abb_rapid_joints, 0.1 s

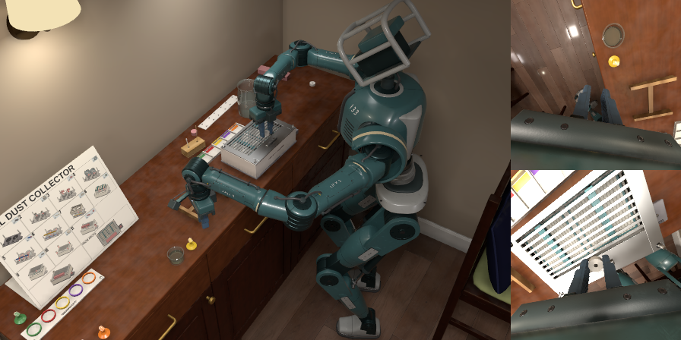R joints 85 27 -80 104 -92 99 -58, 424 -72 111, 0 -1 -100, -72 -70 0, 24. L joints 92 54 -81 69 87 -101 50, 538 413 154, 0 0 -100, 58 -81 0, 20. Torso joints 375. Base. Camera 169 1394 1359, 15 -70 -70, -99 -17 -4
T_ROB_R: MoveAbsJ [84.9,27.3,-79.7,104.0,-92.5,99.1,-58.3], vmax, fine, tool0;
T_ROB_R: g_MoveTo 23.6;
T_ROB_L: MoveAbsJ [92.2,54.2,-80.6,69.2,86.9,-100.8,50.5], vmax, fine, tool0;
T_ROB_L: g_MoveTo 19.6;
Set_torso [375.1];
Set_base [0.0,0.0,0.0];

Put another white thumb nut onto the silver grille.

T_ROB_R: MoveAbsJ [93.1,18.1,-88.8,95.9,-86.8,92.1,-57.5], vmax, fine, tool0;
T_ROB_R: g_MoveTo 0.0;
T_ROB_L: MoveAbsJ [92.6,54.1,-81.1,69.0,87.2,-100.8,50.4], vmax, fine, tool0;
Set_torso [373.3];
